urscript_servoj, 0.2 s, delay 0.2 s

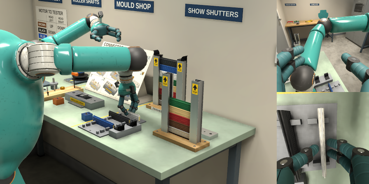R joints 87 54 -82 89 82 -73 64, 538 -194 34, 9 -2 -100, 98 -16 10, 14, tips 0 -16 145, 12 15 147, -12 15 147. L joints 86 16 -22 58 -61 88 -153, 477 -133 375, -47 -86 -21, -87 49 -6, 70, tips 0 44 146, 12 -43 147, -12 -43 147. Torso joints 465. Base. Camera -780 -1282 652, 75 59 -29, 62 -79 0
servoj([1.5110, 0.9432, -1.4260, 1.5486, 1.4382, -1.2655, 1.1179]) # right
rq_move(227) # right
set_thumb([0.000, -0.016, 0.145]) # right
set_index([0.012, 0.015, 0.147]) # right
set_middle([-0.012, 0.015, 0.147]) # right
servoj([1.5074, 0.2802, -0.3850, 1.0160, -1.0674, 1.5316, -2.6775]) # left
rq_move(114) # left
set_thumb([0.000, 0.044, 0.146]) # left
set_index([0.012, -0.043, 0.147]) # left
set_middle([-0.012, -0.043, 0.147]) # left
set_torso([0.465])
set_base([0.000, 0.000, 0.0000])

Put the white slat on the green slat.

servoj([1.5099, 0.9439, -1.4253, 1.5493, 1.4377, -1.2646, 1.1179]) # right
rq_move(248) # right
set_thumb([0.000, -0.012, 0.145]) # right
set_index([0.012, 0.008, 0.147]) # right
set_middle([-0.012, 0.008, 0.147]) # right
rq_move(113) # left
set_thumb([0.000, 0.045, 0.146]) # left
set_index([0.012, -0.044, 0.147]) # left
set_base([0.000, 0.000, -0.0001])
